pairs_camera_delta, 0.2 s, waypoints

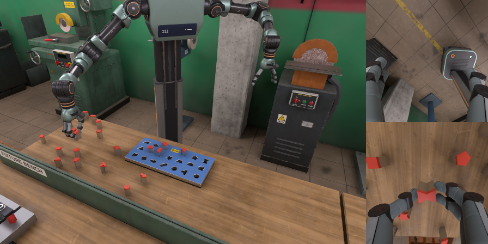R -517 54 1131, -1 85 53, -35 50 -79, 23, tips 0 -21 145, 12 19 147, -12 20 146. L 487 -242 1406, -1 85 53, -95 17 -28, 126, tips 0 75 145, 12 -74 147, -12 -74 147. Base. Camera 730, 0 -85 -53

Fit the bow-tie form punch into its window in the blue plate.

R: position x=+0 y=-22 z=-13 rotation rx=+0.1 ry=-0.8 rz=-0.5 grip=-15 thumb thumb_x=+0 thumb_y=+10 thumb_z=-3 index index_x=+0 index_y=-7 index_z=-3 middle middle_x=+0 middle_y=-7 middle_z=-2 | L: position x=+0 y=-1 z=+0 | base forward=+0 left=+0 turn_left=+0.0
